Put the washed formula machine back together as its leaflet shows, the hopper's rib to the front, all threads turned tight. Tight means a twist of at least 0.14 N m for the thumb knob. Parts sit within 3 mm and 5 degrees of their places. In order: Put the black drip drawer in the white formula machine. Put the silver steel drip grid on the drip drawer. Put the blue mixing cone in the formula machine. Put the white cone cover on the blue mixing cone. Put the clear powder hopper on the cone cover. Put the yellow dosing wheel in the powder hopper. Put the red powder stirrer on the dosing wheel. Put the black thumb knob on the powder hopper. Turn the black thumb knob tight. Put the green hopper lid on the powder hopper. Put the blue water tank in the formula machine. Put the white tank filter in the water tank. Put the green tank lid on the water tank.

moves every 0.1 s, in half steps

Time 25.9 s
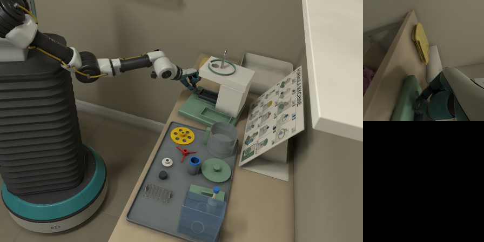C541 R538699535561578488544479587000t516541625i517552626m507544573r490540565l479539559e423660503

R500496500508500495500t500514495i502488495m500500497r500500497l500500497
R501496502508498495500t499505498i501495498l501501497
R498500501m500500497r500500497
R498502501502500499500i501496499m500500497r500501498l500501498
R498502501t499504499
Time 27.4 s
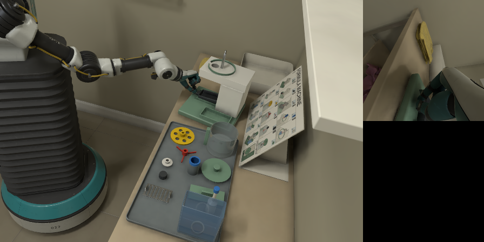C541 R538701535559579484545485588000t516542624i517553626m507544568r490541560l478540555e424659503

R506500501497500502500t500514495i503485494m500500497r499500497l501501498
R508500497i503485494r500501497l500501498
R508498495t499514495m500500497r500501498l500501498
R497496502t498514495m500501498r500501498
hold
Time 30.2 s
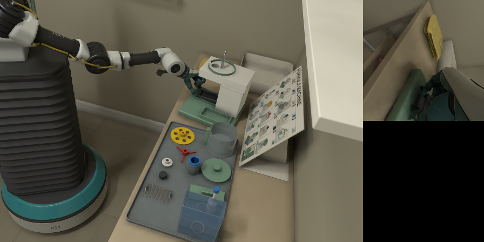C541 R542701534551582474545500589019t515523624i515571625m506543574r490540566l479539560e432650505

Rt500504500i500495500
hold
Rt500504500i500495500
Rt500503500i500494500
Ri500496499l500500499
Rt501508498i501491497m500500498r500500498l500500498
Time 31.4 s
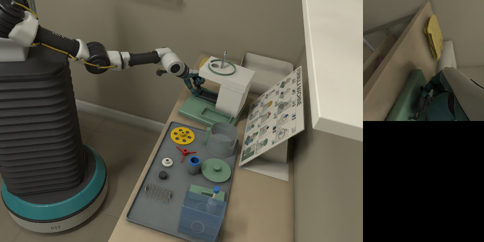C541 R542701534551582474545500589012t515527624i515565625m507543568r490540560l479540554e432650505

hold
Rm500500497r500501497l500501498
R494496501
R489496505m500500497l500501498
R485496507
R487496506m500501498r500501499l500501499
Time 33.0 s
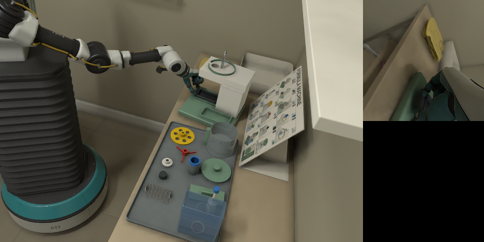C541 R540701535545586477546499589013t515527624i515565625m507545562r490542556l478542551e433649505

R502496499
hold
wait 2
Rt501507499i501493499
Rt500499500i500499500
Rt500498500i500502500
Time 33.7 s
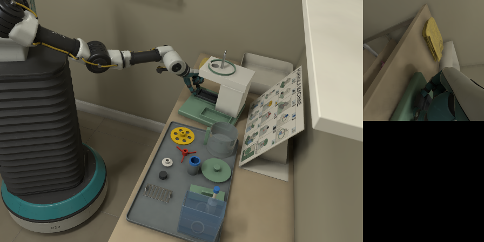C541 R540701535545586478546499589014t516527624i515566625m507545562r490542556l478542551e433649505

Rt500496500i500504500
hold
Ri500502500
hold
Rt499499500
R498488501t499499500
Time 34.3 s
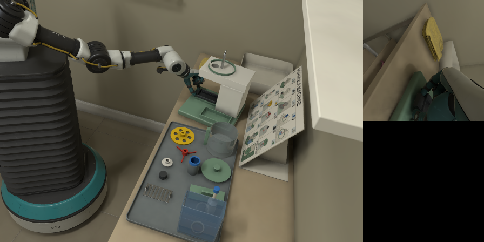C541 R541701535546586477546499589019t516523624i515569625m507545562r490542556l478542551e433649505

R498470501
R488462496t499499500
R472466485t499499500
R455478474i500501500m500499502r500499502l500499501
R447484467m500499507r500499504l501498503
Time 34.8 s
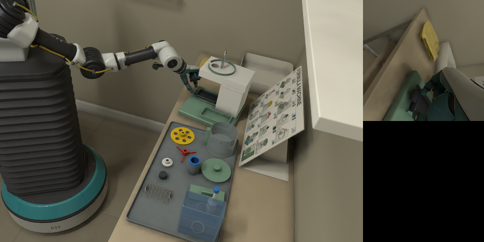C541 R534694531546586478546499589020t515522624i515570625m507545564r490542557l478541552e427655504

R446490456501500502500t500489500i500513500m500499508l501497504
R454494437504504502500t500477500i500524500m500499507r500499506l501499505
R463496417509508504500t501473500i500527500m500500505
R467498402518516506500t500481500r500499505l500500503
R474498401524520509500t500489499i500510499m500500502r500500502
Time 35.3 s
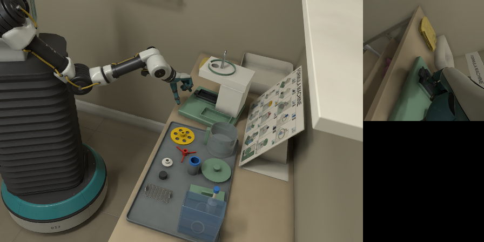C541 R524693511542589483553491584063t515494624i515600625m507544573r490540565l479539558e417668493

R476496404528522511500r500500502l500500502
R479494409530524510500
R479494409531524509500
R479494409531524509500
R482494410531522509500
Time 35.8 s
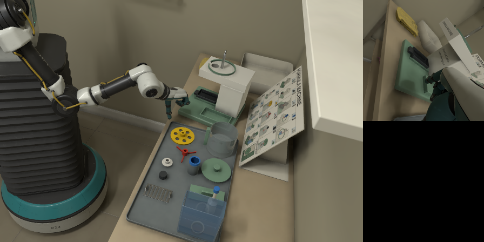C541 R518693487532595501571476566067t515491624i515603625m507543574r490540566l478539559e412675467

R483494412530522510500
R483494412530522510500
R484492413530522510500
R484494413531522511500
R484494413531524511500
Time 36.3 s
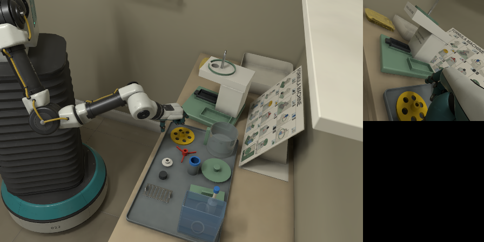C541 R514692464525594522585468542067t515491624i515603625m507543574r490540566l478539559e405670437

R484496418531524511500
R485496420528522511500
R485496420529522513500
R486498421529522513500
R486498421529522513500
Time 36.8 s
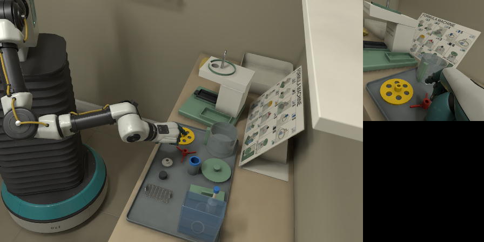C541 R510692444521588542594470515067t515491624i515603625m507543574r490540566l478539559e398656415

R485500422527524514500
R485502422527524514500
R484502425527522514500
R484502425527522514500
R484504425528524515500
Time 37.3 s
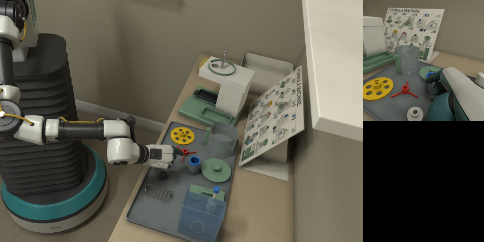C541 R507693424521578559598482488067t515491624i515603625m507543574r490540566l478539559e394641402

R484506425528524515500
R483506423527522514500
R482506419526522512500
R482506422521518511500
R483508431514512508500
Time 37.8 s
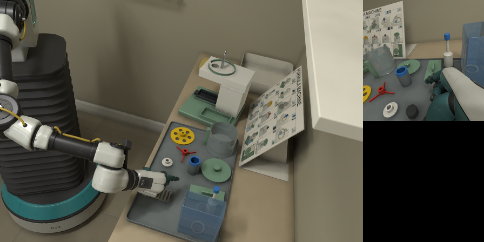C541 R503696403526566571595498468067t515491624i515603625m507543574r490540566l478539559e396634399

R487508445508506505500
R490510461
R492506479
R494500494500500500500
hold
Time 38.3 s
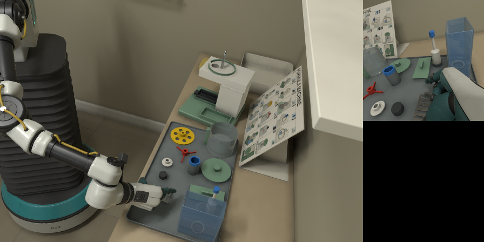C541 R501698395526564572594500466067t515491624i515603625m507543574r490540566l478539559e399636401

hold
hold
R499496503
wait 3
R498506504
R498520504
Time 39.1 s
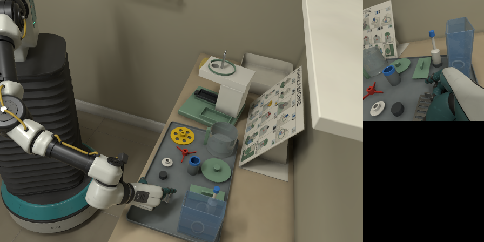C541 R501698395526564572594500466067t515491624i515603625m507543574r490540566l478539559e399637401

R500530504
R500530504
R499524503
R497516502
R497506502
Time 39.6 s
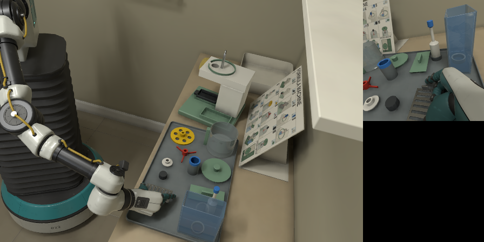C541 R502706395526564572594500466067t515491624i515603625m507543574r490540566l478539559e403643406

hold
hold
Rt500507501i500495501
hold
Rt500506500i500495500
Rt500499500i500499500
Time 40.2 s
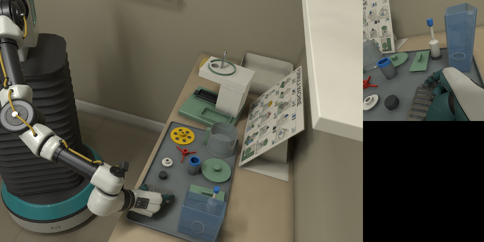C541 R502707395526564572594500466059t515496624i515598625m507543574r490540566l478539559e403643406

Rt500505501i500495501r500500499
Rt500511502i500489502m500500497r500500497l501500498
Rt500516502i500485503
Ri500486502m500500497r500500497l501500497
Ri500486502m500500497r500500497
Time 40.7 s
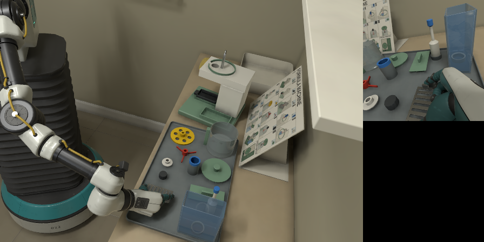C541 R502706395526564572594500466058t515497625i515597626m507543571r490540563l479540557e403643406

Rm500500497l501500498
Rt501515501m500500497r500500497l500500498
R498494504m500500497l500500498
R498480504500502500500
R499464506m500500497r500501497l500501498
R504448521500500500500
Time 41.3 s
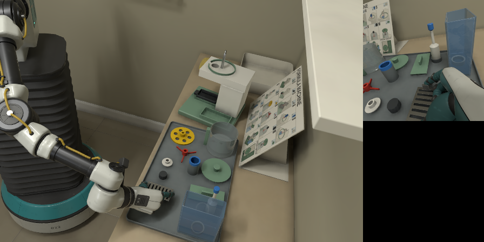C541 R502702396527564572594500465058t515497625i515597626m507544565r490540558l478540553e401641404

R508440542501498502500
R514444571501498506500m500501498r500501499l500501498
R517454591500498507500
R516466598499500506500
R513474600499502503500m500501500r499501499
